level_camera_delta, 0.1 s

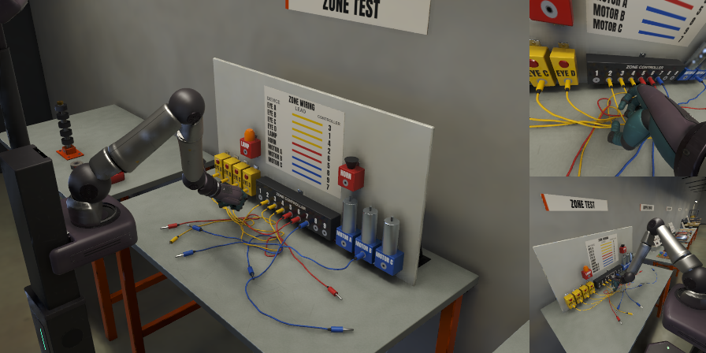R -134 990 1752, 2 91 42, 99 -8 13, 14, tips 17 27 107, 17 67 108, 6 44 74, -10 41 66, -21 39 60. Base. Camera 1077, -1 45 89, 100 2 0

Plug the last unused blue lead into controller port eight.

R472504482502462504499t500500499i500500500m500500500r500499500l501500499
